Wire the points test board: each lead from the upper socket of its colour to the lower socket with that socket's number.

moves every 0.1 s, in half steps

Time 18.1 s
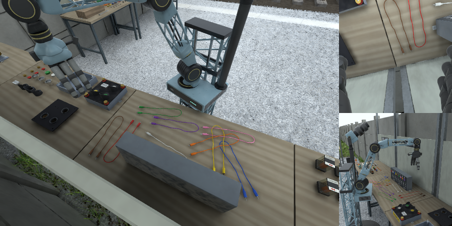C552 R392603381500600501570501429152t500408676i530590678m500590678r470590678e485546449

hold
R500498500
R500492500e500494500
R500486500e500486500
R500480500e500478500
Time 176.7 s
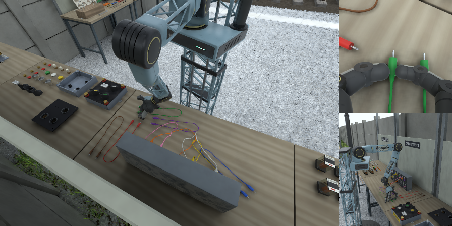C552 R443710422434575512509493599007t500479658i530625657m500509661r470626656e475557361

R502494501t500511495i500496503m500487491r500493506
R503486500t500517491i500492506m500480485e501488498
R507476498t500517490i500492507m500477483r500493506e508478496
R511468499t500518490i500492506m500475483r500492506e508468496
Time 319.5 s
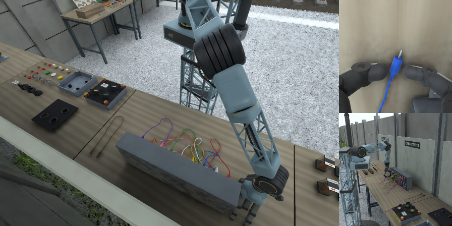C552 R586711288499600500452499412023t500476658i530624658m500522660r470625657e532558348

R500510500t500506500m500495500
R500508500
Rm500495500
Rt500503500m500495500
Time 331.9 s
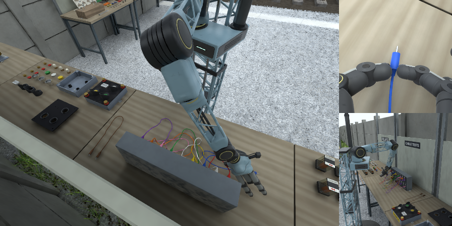C552 R597700311566574486490490401006t500482658i530595676m500512661r470594676e497552353

Re472520507
Re478516506
Re481514505
R499500502e481516505
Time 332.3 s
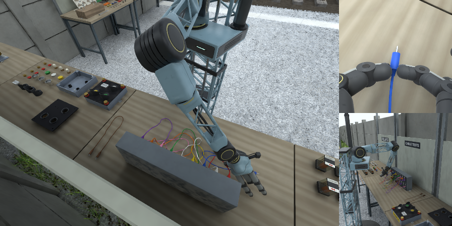C552 R597700311566574486490490401006t500482658i530595676m500512661r470594676e492555354

Re484512505
Re484514505
Re486508505
Re490510503
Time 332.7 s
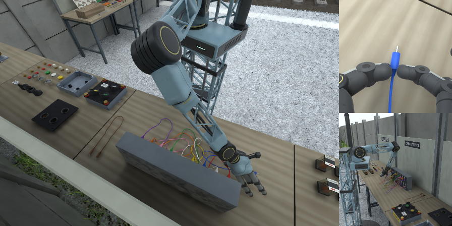C552 R597700311566574486490490401006t500482658i530595676m500512661r470594676e489557355

hold
Re486510505
R499500502502500501500e486510505
Re488510503
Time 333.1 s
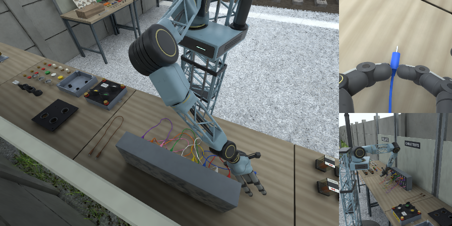C552 R597700311565574486490490401006t500482658i530595676m500512661r470594676e487560356

hold
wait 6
R499500502
hold
hold
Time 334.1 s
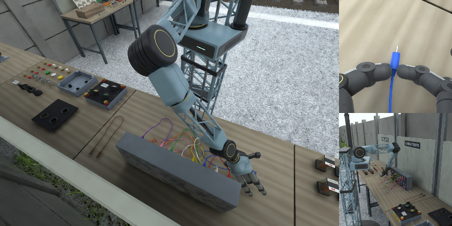C552 R597700311565574486490490401006t500482658i530595676m500512661r470594676e486560356

R499468502501508498500e478484509
R496436505503518500500e465460513
R490410510503526500500t500509494m500486492e473426515
R487396513504534498500t500508495i500499500m500487493e482396517
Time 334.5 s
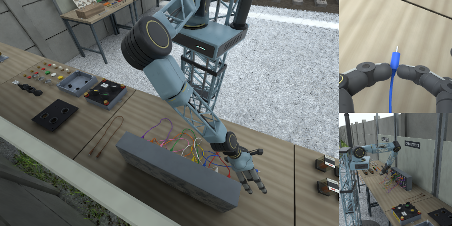C552 R596690312564575481481491402006t500482658i530595676m500512661r470594676e481553358

R483390515504540498500t500509494m500486492e487386520
R478398519504540498500t500511493m500484490e493392522
R473418522504538498500t500512492m500481488e496412522
R473428519504536495500t500514491m500479486e495422524
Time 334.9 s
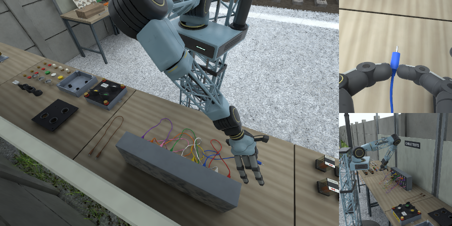C552 R592669315557574465453494412006t500482658i530594676m500512661r470594676e479530363

R473432519504538495500t500515490m500477484e493432525
R473436522502538497500t500517489m500474482e493440525
R471442525502538497500
R467448523502538497500
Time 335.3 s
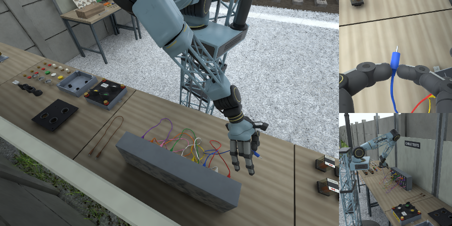C552 R585655320548573451430498428006t500483658i530594676m500512661r470594676e478517368

R467454523502536497500
R468458526502536497500
R466460524501538498500
R463464525501538498500
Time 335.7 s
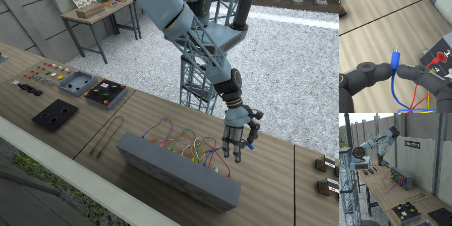C552 R577646324534573441413501450006t500483658i530594676m500512661r470594676e477509373

R463470525501538498500
R462472526501538496500
R459476527501538496500
R459482527500538497500
